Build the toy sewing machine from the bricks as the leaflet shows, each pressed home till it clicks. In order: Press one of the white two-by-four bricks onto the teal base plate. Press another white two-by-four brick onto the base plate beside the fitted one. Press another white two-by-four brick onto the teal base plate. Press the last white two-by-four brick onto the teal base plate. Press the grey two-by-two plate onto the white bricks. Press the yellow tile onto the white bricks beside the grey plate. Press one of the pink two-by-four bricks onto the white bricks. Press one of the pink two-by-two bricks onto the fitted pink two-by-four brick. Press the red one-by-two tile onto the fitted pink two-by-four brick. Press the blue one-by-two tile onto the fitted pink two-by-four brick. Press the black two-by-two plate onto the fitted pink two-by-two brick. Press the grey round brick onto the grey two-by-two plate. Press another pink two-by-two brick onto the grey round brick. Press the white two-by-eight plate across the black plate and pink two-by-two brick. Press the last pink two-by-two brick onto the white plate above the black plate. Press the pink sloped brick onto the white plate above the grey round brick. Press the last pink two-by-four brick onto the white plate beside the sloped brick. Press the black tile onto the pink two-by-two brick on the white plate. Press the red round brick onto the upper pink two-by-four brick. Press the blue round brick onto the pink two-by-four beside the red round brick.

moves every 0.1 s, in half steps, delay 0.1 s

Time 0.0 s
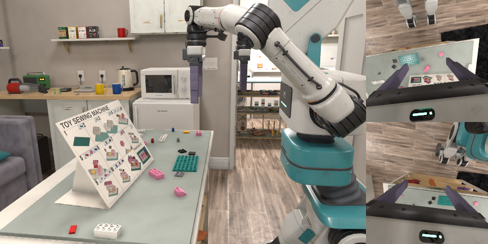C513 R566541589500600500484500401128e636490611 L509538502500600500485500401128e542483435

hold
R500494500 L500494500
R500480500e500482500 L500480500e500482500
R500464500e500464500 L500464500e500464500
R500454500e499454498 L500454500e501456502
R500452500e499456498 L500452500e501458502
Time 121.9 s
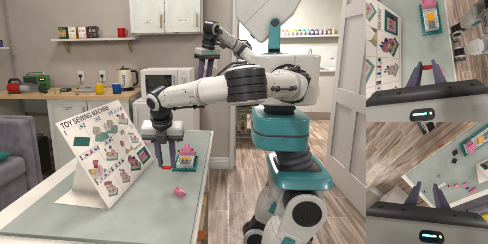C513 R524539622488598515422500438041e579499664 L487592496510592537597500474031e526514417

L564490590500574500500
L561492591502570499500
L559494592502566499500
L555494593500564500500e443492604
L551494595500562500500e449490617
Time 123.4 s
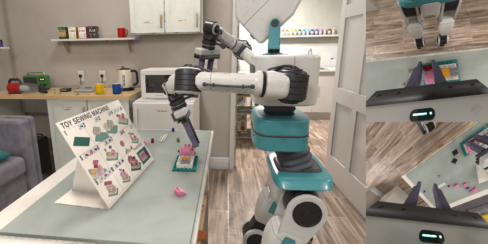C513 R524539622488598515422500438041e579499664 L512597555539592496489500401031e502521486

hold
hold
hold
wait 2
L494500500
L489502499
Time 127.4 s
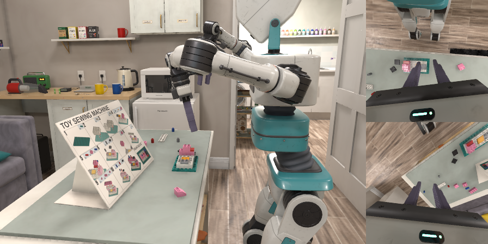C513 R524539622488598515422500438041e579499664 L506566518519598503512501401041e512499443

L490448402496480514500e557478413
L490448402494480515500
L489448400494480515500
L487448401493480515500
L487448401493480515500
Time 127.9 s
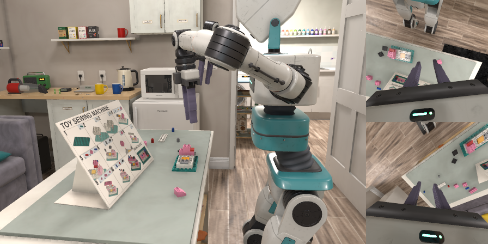C513 R524539622488598515422500438041e579499664 L504551491504600502531501405041e528496421

L489450405493482515500e558506448
L491456412492482513500e552506459
L492464427491482511500e538506470
L492472446493484511500
L493482462493484511500
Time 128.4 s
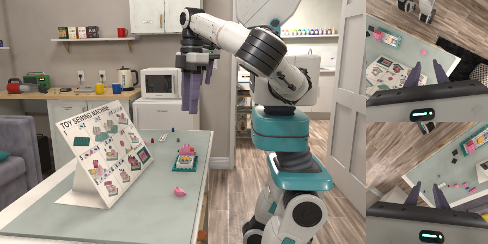C513 R524538622488598515422500438041e579499664 L501541471492600497545501411041e540499410

L496490476491484511500
L495494487489482512500
L496496495493486511500
hold
hold
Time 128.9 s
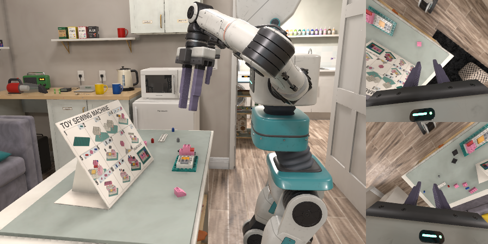C513 R524539622488598515422500438041e579499664 L500538466483598489557501418041e542498410

hold
B500500503
B500500513
B500500528
R499500498 L501502497 B500500543
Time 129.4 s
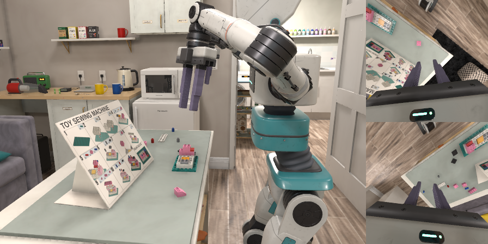C513 R521539620487598515424500436041e574499663 L502538464484598489559500419041e547498407

R499500496 B500500554
L501500498 B500500563
R498500498 B500500569
B500500572
B500500572
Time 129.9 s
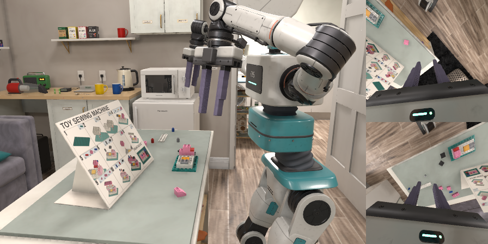C513 R501539597484598511442500418041e543498653 L522539441487598485577501436041e578498398

B500500568
B500500561
L500500500 B500500552
B500500540
R502500502 B500500526
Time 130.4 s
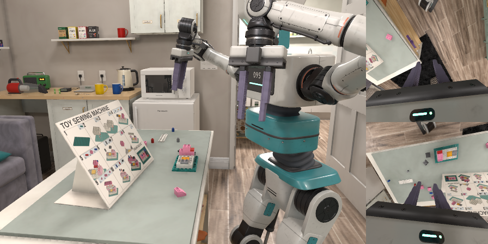C513 R489539574482598508461500408041e518498637 L544539426490598483589501454041e607498396

L498500502 B500500511
R501500504
R500500502 L498500502
hold
hold
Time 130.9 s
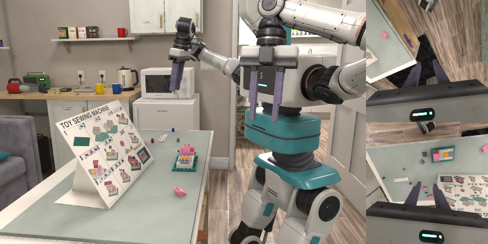C513 R489539572482598507463500407041e516499636 L545539426491598482590500456041e609498397

hold
hold
R500506522500498498508
R497516546498496498500
R482536564498496498500
R461554568499498496500
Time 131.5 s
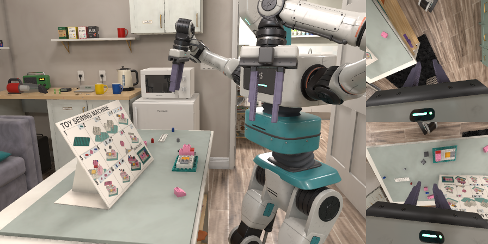C513 R487543581483598506465500406049e520505642 L545539426491598482590501456041e609498397

R445564563499498496500
R437570553499496496500
R431574544500494498500
R426574537500496498500
R425574532498496498500
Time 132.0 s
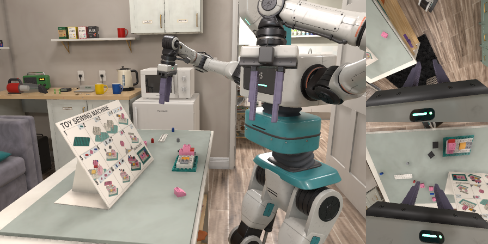C513 R472560594487599505468500405049e525515647 L545539426491598482590501456041e609498397

R423574528498494498500
R421576522499494496500e473496481
R419576517499496496500e464492473
R418574513498496498500
R417574507498494498500
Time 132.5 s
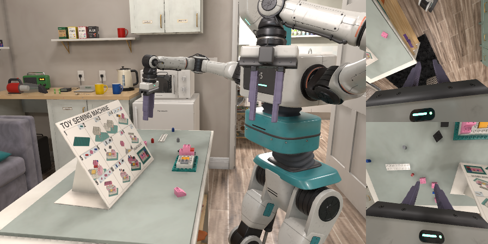C513 R449582601492600502473500404049e517515642 L545539425491598482590501456041e609498397

R414572500498494498500
R416572492500494498500
R420566481500496498500
R426556472498496500500
R442538464498496500500
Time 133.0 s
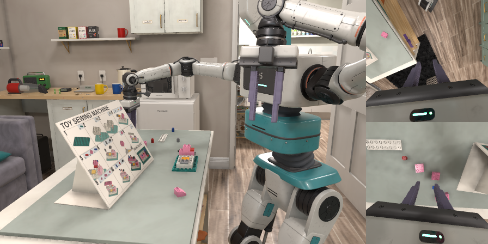C513 R430599600496600501477501403049e500520623 L545539426491598482590500456041e609498397

R461524460498496498500
R476510465498496498500
R488504477498496498500
R496500489500496498500
R499500494500496498500
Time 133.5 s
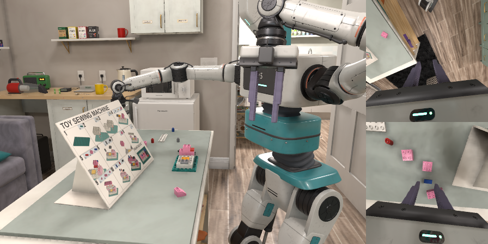C513 R422604592499600500481500402049e494523611 L545539426491598482590500456041e609498397

hold
hold
hold
hold
hold
R500520502
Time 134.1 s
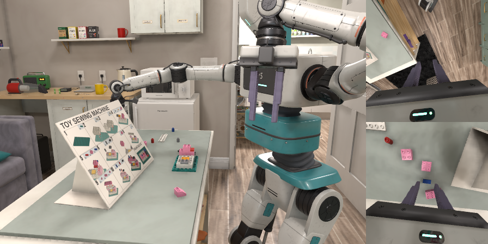C513 R422604592500600500482500402049e494523611 L545539426491598482590500456041e609498397

R499540504
R500542502
R500528498
R500516498
R498508500
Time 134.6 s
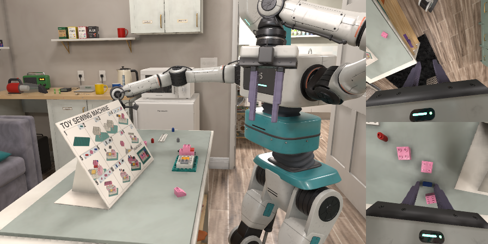C513 R423612592500600500482500402049e494527609 L545539426491598482590500456041e609498397

hold
R500500500
R500500500500500500460
R500500500500500500460
R500500500500500500460
hold
R500500500500500500460
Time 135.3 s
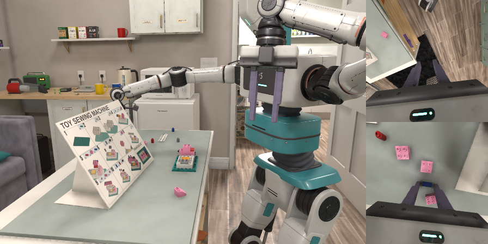C513 R422612592500600500482500402031e493528609 L545539426491598482590500456041e609498397

R500500500500500500490
R500500500500500500490
R500500500500500500490
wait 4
R508484512
R520468522
R548460527
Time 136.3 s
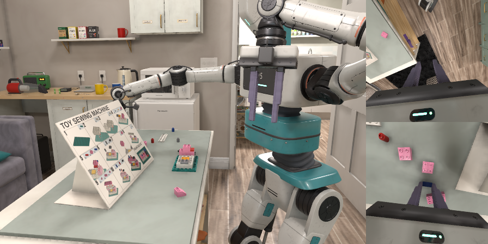C513 R424609594500600500482500402031e495525613 L545539425491598482590500456041e609498397

R574460526500498500500e551460593
R593460514
R600462497498498498500
R601468483
R601470472499498496500
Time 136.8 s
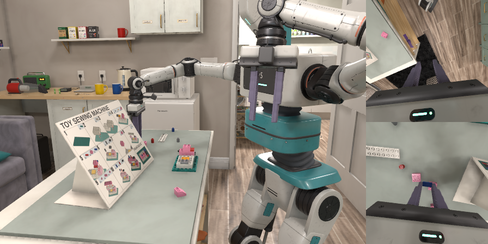C513 R448599596499600500483500401031e511518637 L545539426491598482590500456041e609498397

R598472466
R597474459500498498500
R594478453500496498500
R594480447
R589484440
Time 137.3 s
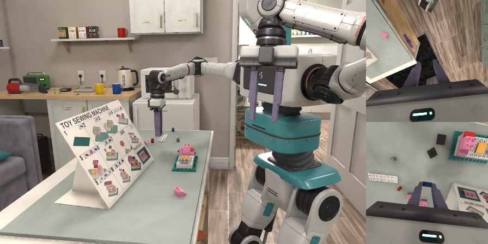C513 R474592585499600500486500401031e520519644 L545539426491598482590500456041e609498397

R584488433500498498500
R575494425e472482476
R564500419498498498500e458480462
R542508416498498498500e447480447
R521520423
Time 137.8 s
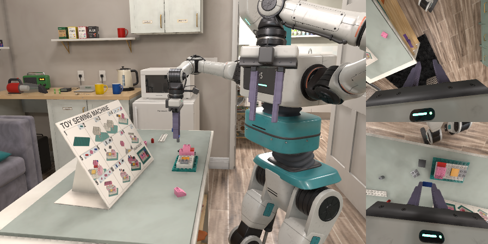C513 R492591564499600501487500401031e511515636 L545539426491598482590500456041e609498397

R503530450
R496536477
R497528493
R498518500
hold
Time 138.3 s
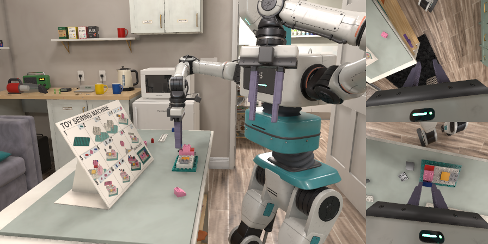C513 R492598557500600500488500401031e505516630 L545539426491598482590500456041e609498397

R500502500
hold
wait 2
R504502501500498500500
R506504499
R506504499
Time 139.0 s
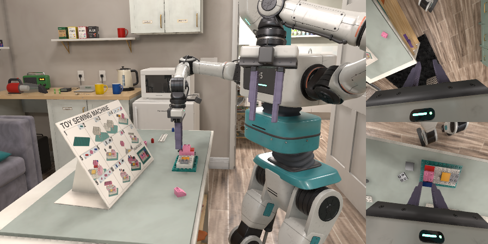C513 R493599557500600500488500401031e505516630 L545539426491598482590500456041e609498397

R504504499
R502504500
R502504500
R500508500
R500512500
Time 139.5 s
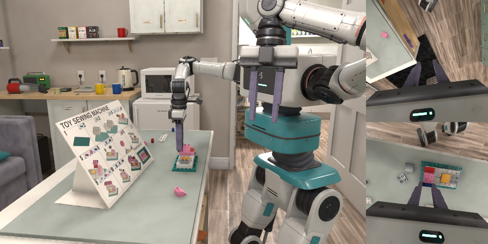C513 R494601557500600500488500401031e505517630 L545539426491598482590500456041e609498397

R500514500
R500516500
R500514500
hold
R500508500
R500502500
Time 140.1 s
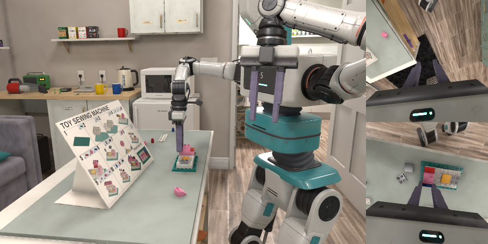C513 R494601557500600500488500401031e505517629 L545539426491598482590501456041e609498397

R500502500498500500500
hold
hold
hold
R500502500500500500510
hold
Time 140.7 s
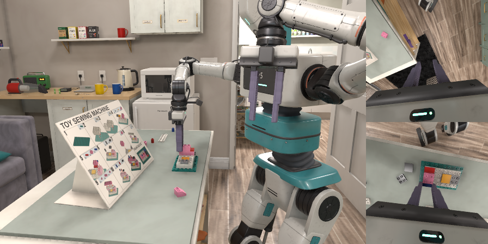C513 R494601557500600500488500401031e505517630 L545539426491598482590500456041e609498397

hold
hold
R500496500
R500476500
R500458500
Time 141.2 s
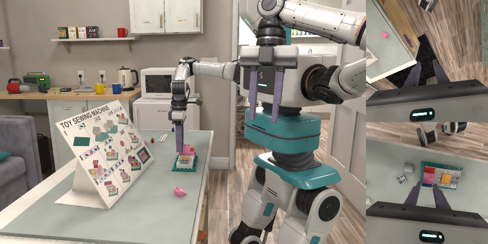C513 R494600557500600500488500401041e505517630 L545539426491598482590500456041e609498397

R500452500
R500454500
R500468500e504482501
R500482500
R500492500
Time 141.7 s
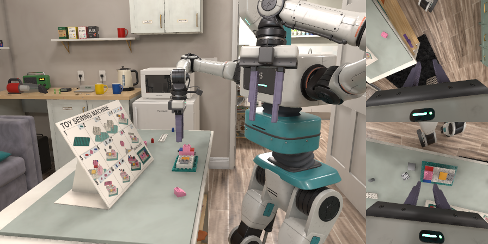C513 R494589557500600499488499401041e507513631 L545539426491598482590500456041e609498397

hold
hold
B500500499
B500500489
B500500472
R500500502 L498500502 B500500455
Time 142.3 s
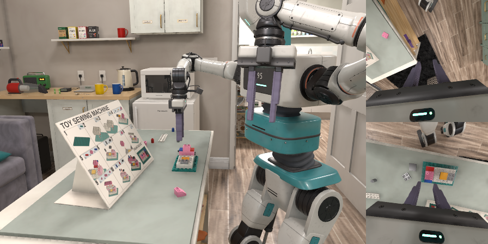C513 R495589561500600500485500401041e510513634 L541539427490598483588501453041e604498396

B500500444
R500500502 B500500441
B500500445
L500500500 B500500457
B500500475
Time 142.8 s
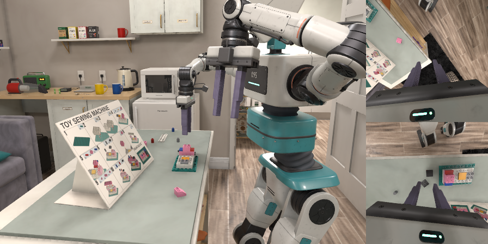C513 R503589583500600499464499407041e533513650 L521539442487598485576500436041e577498398

R500500498
R500500496 L502500496
L502500498
hold
hold
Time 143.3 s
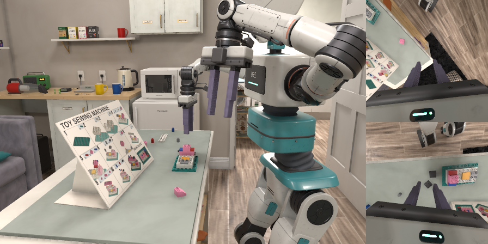C513 R504589582500600500464499407041e534513651 L521539442487598485576500435041e575498399

hold
hold
R488522501500516500507
R478544499500532500500
R472554500500540500500
R472554500500544500500
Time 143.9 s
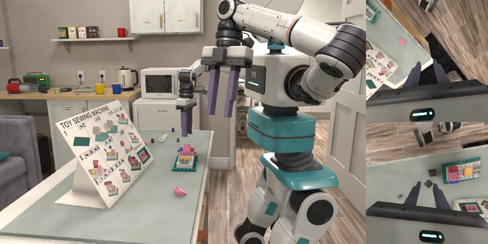C513 R500597582500600500447500415048e532515649 L521539442487598485576500435041e575498399

R478542499500548500500
R486526499500550502500
R494512500500550502500
R498506500500546500500e498496498
R498502500500528500500
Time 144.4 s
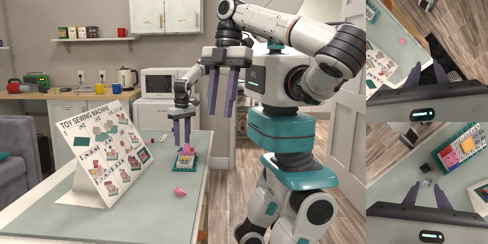C513 R496604582500600500417500444048e529517647 L521539442487598485576500435041e575498399

hold
hold
hold
hold
R500520500500500500500
R500540500500502500500
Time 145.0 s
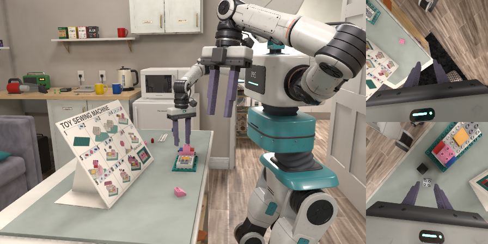C513 R496605582500600500413500451048e529518647 L521539442487598485576500435041e575498399

R500540500
R500528500
R500516500
R500508500
hold
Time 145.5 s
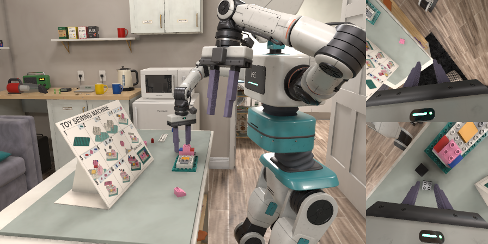C513 R496612582500600500412500452048e528520646 L521539442487598485576500435041e575498399

hold
R500500500500500500460
R500500500500500500460
R500500500500500500460
R500500500500500500460
hold
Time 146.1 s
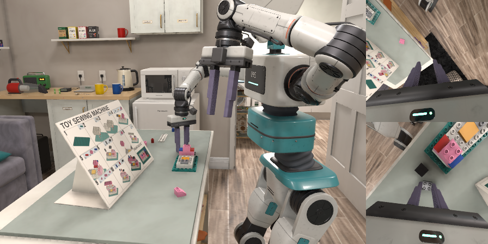C513 R496612582500600500412500452031e528520646 L521539442487598485576500435041e575498399

hold
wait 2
R502480496500506500500
R503456488500514500500
R506440466500526500500
R510434443500536500500
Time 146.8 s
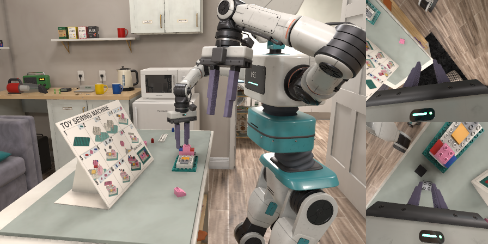C513 R497602577499600500406499465031e527518645 L521539443487598485576500435041e575498399

R514434429500544500500e463466456
R515440423500548498500e458462445
R515452425500546498500e460468442
R514468433500542500500e467478448
R509494453498532500500e478492463
